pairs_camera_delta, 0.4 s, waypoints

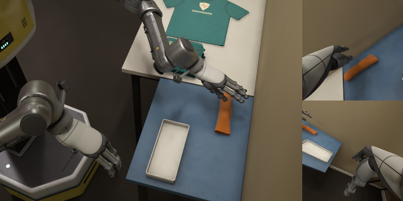R -144 146 900, 0 60 80, 91 32 -24, 104, tips 9 -10 133, 25 112 135, 7 113 135, -11 113 131. L 229 -8 1245, 17 63 76, -94 -12 31, 47, tips 27 -91 114, 28 -148 113, 5 -160 115, -18 -152 111. Camera 1876, 0 -60 -80

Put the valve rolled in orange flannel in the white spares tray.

R: position x=+0 y=+0 z=+0 rotation rx=-0.1 ry=+0.0 rz=+0.0 | L: position x=+0 y=+0 z=+0 grip=+57 thumb thumb_x=-18 thumb_y=+102 thumb_z=+19 index index_x=-3 index_y=+35 index_z=+22 middle middle_x=+2 middle_y=+47 middle_z=+20 ring ring_x=+7 ring_y=+34 ring_z=+20
